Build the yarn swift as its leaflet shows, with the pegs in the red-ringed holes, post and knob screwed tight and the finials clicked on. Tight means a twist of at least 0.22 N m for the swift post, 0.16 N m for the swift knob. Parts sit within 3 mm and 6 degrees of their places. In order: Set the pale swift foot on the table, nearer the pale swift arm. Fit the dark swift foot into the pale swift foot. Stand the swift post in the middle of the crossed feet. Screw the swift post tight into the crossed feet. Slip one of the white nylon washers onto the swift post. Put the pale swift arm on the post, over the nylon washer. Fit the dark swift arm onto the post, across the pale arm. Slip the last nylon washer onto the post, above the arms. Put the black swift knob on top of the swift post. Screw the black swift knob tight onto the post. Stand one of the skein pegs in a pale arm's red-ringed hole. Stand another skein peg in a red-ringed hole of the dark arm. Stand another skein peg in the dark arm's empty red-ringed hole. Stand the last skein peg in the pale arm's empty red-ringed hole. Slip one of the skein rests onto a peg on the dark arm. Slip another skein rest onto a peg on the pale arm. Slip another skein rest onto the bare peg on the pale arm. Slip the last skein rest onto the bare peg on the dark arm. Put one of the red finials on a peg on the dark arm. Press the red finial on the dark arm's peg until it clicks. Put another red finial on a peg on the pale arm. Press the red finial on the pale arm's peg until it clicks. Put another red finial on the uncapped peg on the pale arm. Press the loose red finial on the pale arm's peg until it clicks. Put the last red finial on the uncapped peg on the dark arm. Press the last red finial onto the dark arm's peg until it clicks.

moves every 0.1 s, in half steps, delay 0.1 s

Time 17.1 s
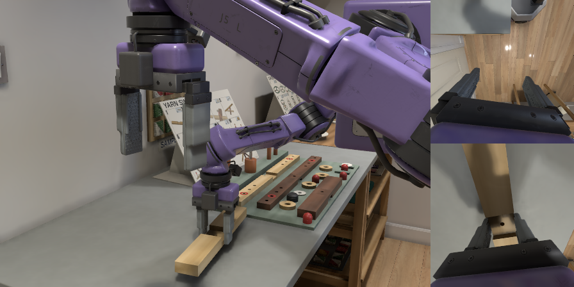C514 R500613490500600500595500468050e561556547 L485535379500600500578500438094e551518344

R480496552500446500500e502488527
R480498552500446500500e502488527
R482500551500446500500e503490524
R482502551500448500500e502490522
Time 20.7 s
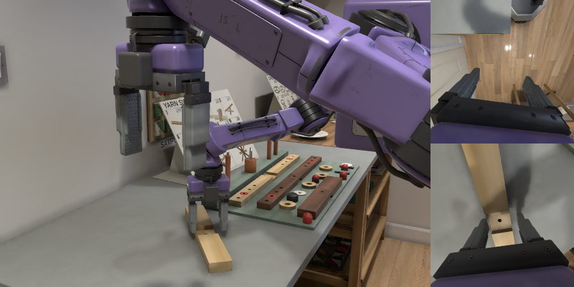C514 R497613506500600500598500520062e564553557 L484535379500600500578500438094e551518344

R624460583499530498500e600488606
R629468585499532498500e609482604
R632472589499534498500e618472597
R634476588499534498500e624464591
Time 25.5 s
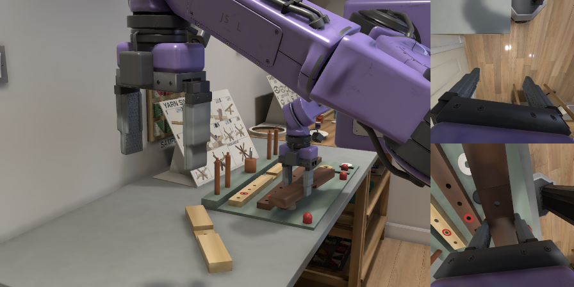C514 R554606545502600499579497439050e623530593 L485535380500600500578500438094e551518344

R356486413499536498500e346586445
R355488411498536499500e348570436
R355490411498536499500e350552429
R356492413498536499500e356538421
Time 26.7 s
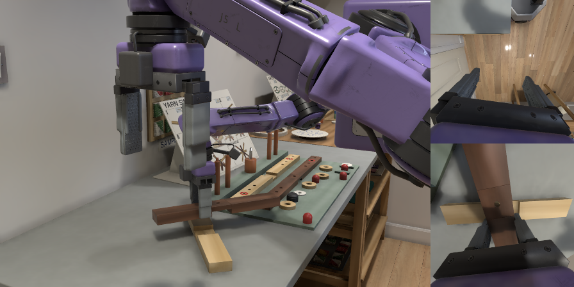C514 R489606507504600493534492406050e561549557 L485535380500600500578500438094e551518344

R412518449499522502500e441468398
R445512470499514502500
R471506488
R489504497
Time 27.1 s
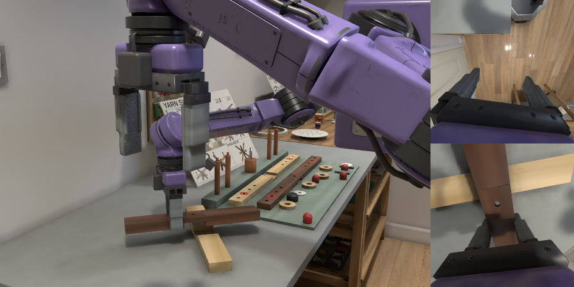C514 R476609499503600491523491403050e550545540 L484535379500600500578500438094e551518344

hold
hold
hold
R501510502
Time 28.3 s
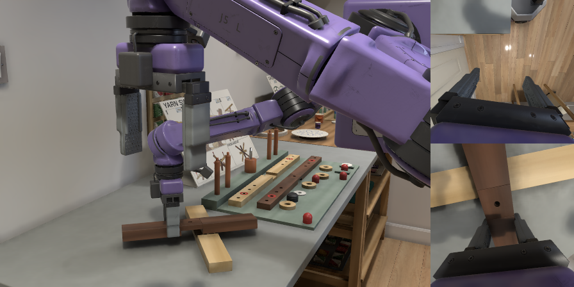C514 R475614500502600492522491403050e549544537 L485535379500600500578500438094e551518344

R510514507516500497500
R523518508517498495500
R534518509514500492500
R540512509e517522516
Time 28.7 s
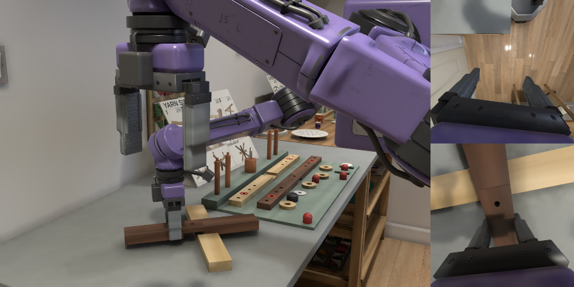C514 R477616501504600499521498402050e550544536 L484535379500600500578500438094e551518344

R543508510505500494500
R538504508
R529502506
R520504505501500502500
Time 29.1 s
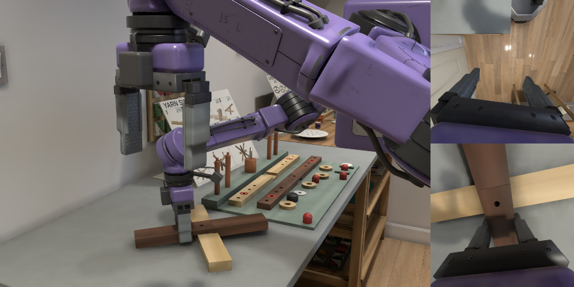C514 R483618502506600501521500402050e553548540 L485535380500600500578500438094e551518344

R513508502498500507500
R506512500498500509500
R502514501498500509500
R502512499
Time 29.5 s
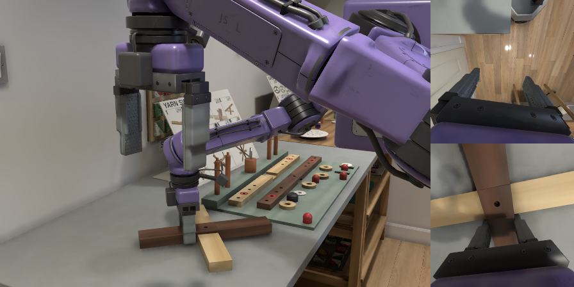C514 R484619502502600501521500402050e555550543 L485535379500600500578500438094e551518344

R502506499499500502500
hold
hold
hold
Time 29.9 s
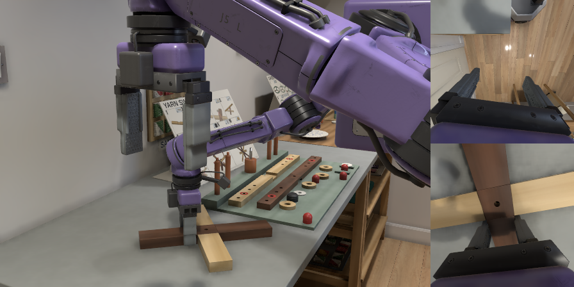C514 R484620502500600500521500402050e555550544 L485535379500600500578500438094e551518344

hold
R501504502500500500510
hold
hold
R500500500
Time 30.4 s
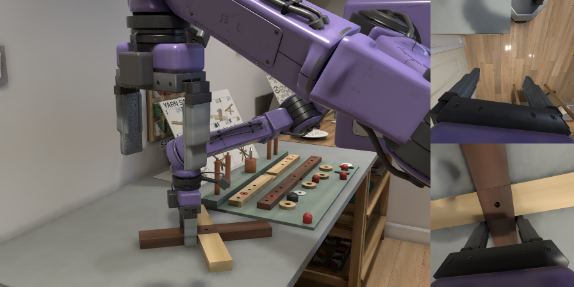C514 R484620502500600500521500402060e555550544 L485535379500600500578500438094e551518344

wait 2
R500480500
R502460506500498500500e503496516
R510430528500490500500e508492543
R522410554500480500500e521488571
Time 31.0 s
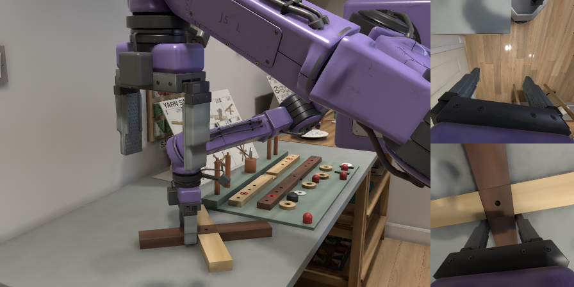C514 R484616503500600500522500403060e556550546 L485535379500600500578500438094e551518344

R533404586500468500500e532482597
R542404609500460500500e542478609
R548410621499454498500e551474612
R550412629499452498500e559470608
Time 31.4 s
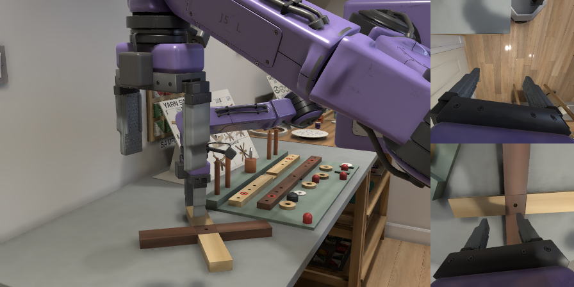C514 R489603514499600500536500407060e559548557 L485535379500600500578500438094e551518344

R553414630501450498500e563466602
R553414632501450498500e565462596
R553418632501450498500e568458589
R554420634501450498500e572458581
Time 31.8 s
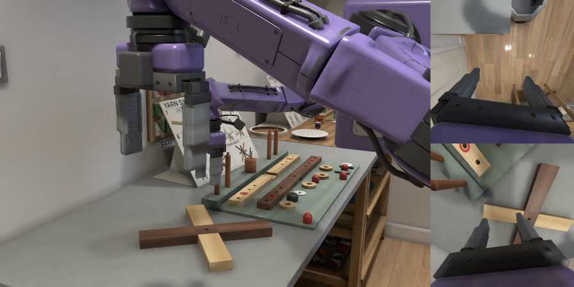C514 R498589536500600500561500421060e571542575 L485535379500600500578500438094e550518344

R555432638499448498500e578462573
R556444642499446498494e584468565
R557464644499444498500
R557480646502444499500e591464555
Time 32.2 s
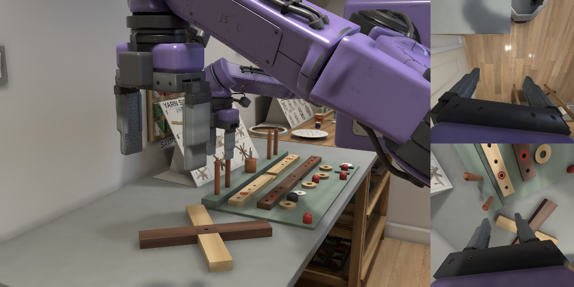C514 R506580556500600500580500440054e583537586 L485535379500600500578500438094e551518344

R558496648502444499500e590456551
R558504648502444499500e588454545
R558510648500446500500e584452538
R560516647500446500500e580456531
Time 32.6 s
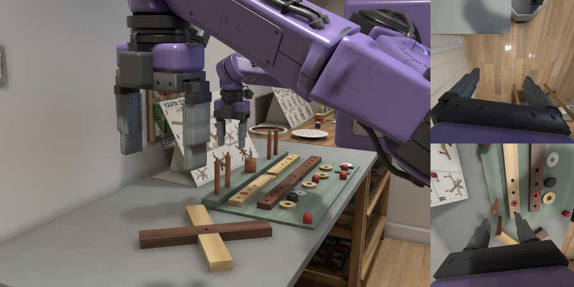C514 R514580577500600500594500465054e597531593 L485535379500600500578500438094e551518344

R558520648500446500500e573466522
R560522647500444500500e565470516
R558526648500444500500e556470513
R556526642502446499500e548474509
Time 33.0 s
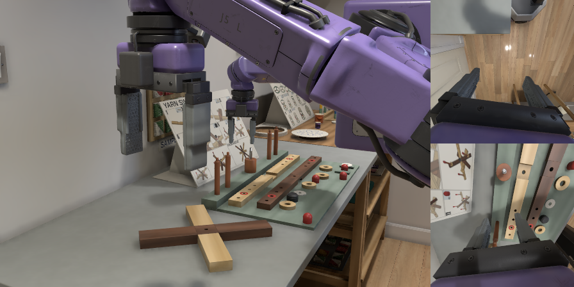C514 R523583599500600500600500492054e607526596 L485535379500600500578500438094e551518344

R547530620502454499500e533484505
R536528589502466501500e521496502
R522522554500478500500
R512512528
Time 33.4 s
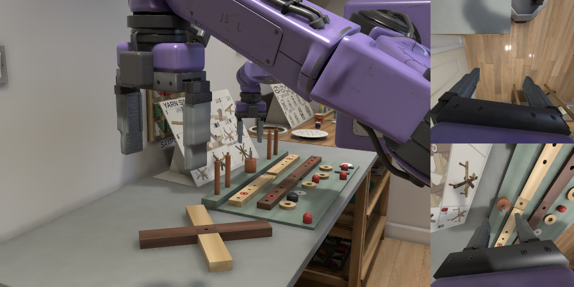C514 R530587615500600500599500512054e611524596 L485535380500600500578500438094e550518344

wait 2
R501500502
hold
R500502500
R498514501
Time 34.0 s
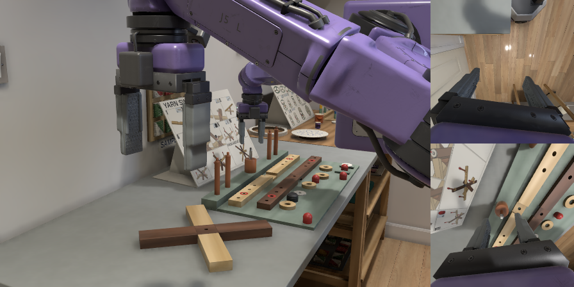C514 R530588616500600500599500515054e611524596 L485535379500600500578500438094e550518344

R498530501
R498552501
R500568500
R500580500
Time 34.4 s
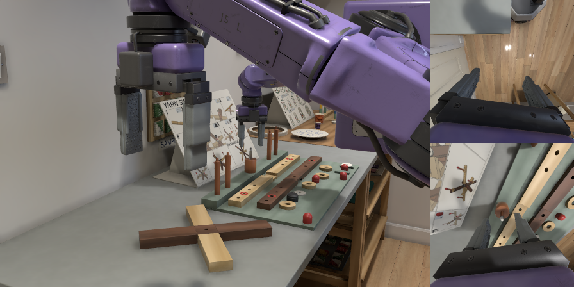C514 R530592616500600500599500515054e610526596 L485535379500600500578500438094e550518344

R500584500e490532488
R500574500e490530488
R500560500e493526490
R500538500502500501500
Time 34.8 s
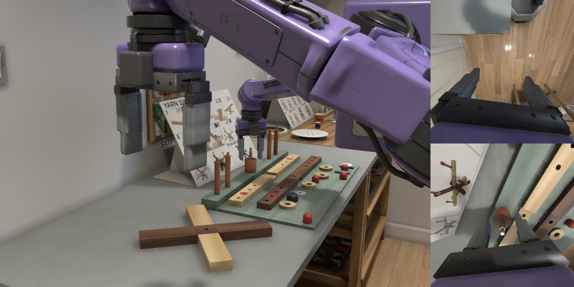C514 R530604616500600500599500515054e608530594 L485535380500600500578500438094e551518344

R502522499
hold
R501504498500500500460
R500500500500500500460
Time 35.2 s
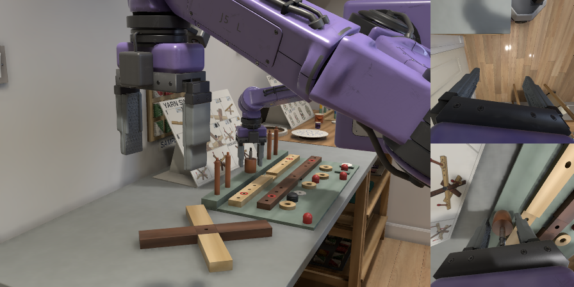C514 R530608616500600500599500515054e608531594 L485535380500600500578500438094e551518344

R500500500500500500460
R500500500500500500490
R500500500500500500490
R500500500500500500490
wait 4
R500482500
R499460498
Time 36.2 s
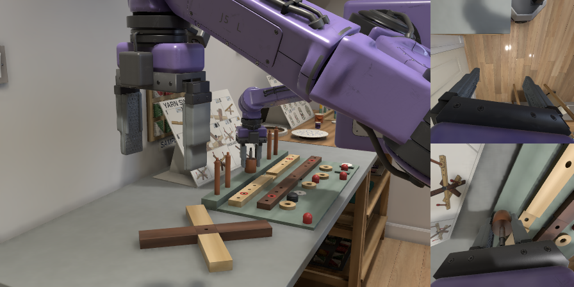C514 R530608616500600500599500515039e608531594 L485535380500600500578500438094e550518344

R498426492500498500500
R493400477500492500500e514468511
R484400444500480500500e509474508
R473412408500466500500e497484505
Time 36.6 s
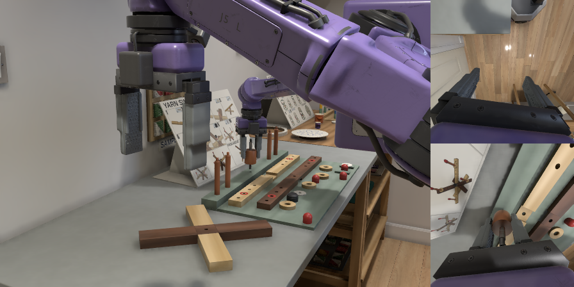C514 R529596613500600501598500518039e610527595 L485535380500600500578500438094e550518344

R465430381500458500500e484492503
R459438366499452498500e473500500
R457442360498450499500e462504497
R459446358498448499500e450508494
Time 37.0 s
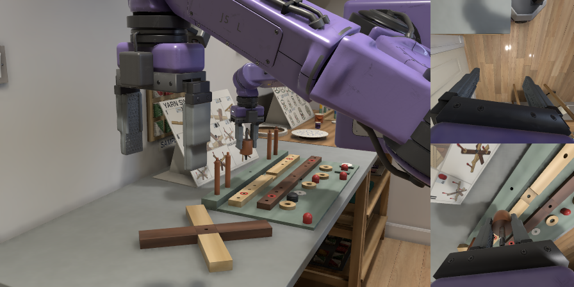C514 R524587598500600501593500536039e609526596 L485535379500600500578500438094e551518344

R457454354498448501500e441512490
R457466354500448500500e433516486
R456488355500448500500e425526478
R456508355500448500500e421534471
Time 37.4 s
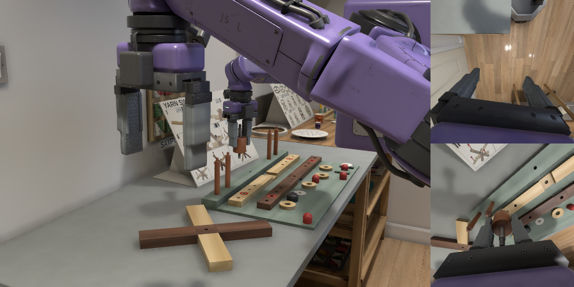C514 R518580577500600500581500559039e601527595 L485535379500600500578500438094e551518344

R457528354500448500500e420542463
R457540354500448500500e418546455
R458546356500448500500e418548447
R458548356498448501500e418546441
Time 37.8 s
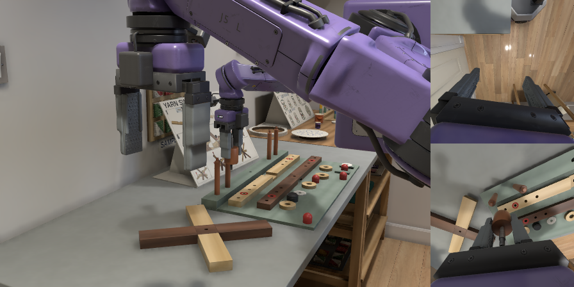C514 R510585553500600501559499581039e586535588 L485535380500600500578500438094e550518344

R458550356499450502500e420546432
R458550356499450502500e422544425
R458550356501450502500e424544418
R459550358501448502500e424540412
